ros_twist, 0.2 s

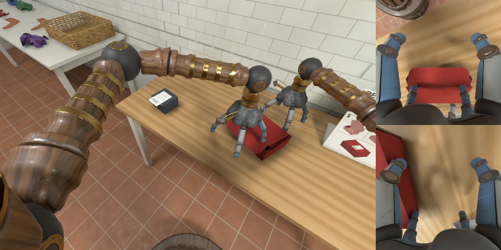R 822 -371 60, -1 1 -100, -8 -100 -1, 195, tips 0 -108 180, 110 0 179, 0 110 179, -107 3 180. L 609 -125 125, 0 1 -100, 7 100 1, 195, tips 0 109 179, 110 0 179, 4 -107 180, -106 3 180. Base. Camera 115 11 723, 64 11 -76, 17 -99 0

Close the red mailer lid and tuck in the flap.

right_twist: {linear: {x: 0.000, y: 0.000, z: 0.000}, angular: {x: 0.00, y: 0.00, z: 0.00}}
right_gripper: {position: 0.195}
right_thumb: {thumb_x: 0.000, thumb_y: 0.000, thumb_z: 0.000}
right_index: {index_x: 0.000, index_y: 0.000, index_z: 0.000}
right_middle: {middle_x: 0.000, middle_y: 0.000, middle_z: 0.000}
right_ring: {ring_x: -0.002, ring_y: -0.006, ring_z: 0.001}
left_twist: {linear: {x: -0.016, y: 0.011, z: -0.085}, angular: {x: 0.00, y: 0.00, z: 0.00}}
left_gripper: {position: 0.195}
left_thumb: {thumb_x: 0.000, thumb_y: 0.000, thumb_z: 0.000}
left_index: {index_x: 0.000, index_y: 0.000, index_z: 0.000}
left_middle: {middle_x: -0.005, middle_y: -0.006, middle_z: -0.001}
left_ring: {ring_x: -0.006, ring_y: -0.005, ring_z: -0.005}
cmd_vel: {linear: {x: 0.000, y: 0.000}, angular: {z: 0.00}}
